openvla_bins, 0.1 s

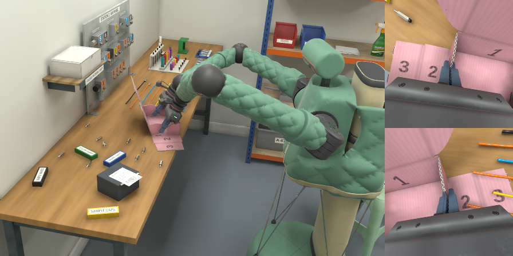R -195 -78 2208, -65 72 22, -23 -46 86, 3. L -146 8 2021, -53 79 30, -21 -47 86, 2. Base. Camera 990, 6 -88 -46

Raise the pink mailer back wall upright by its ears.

128 128 128 128 128 128 0 128 128 128 128 128 128 0 128 128 128
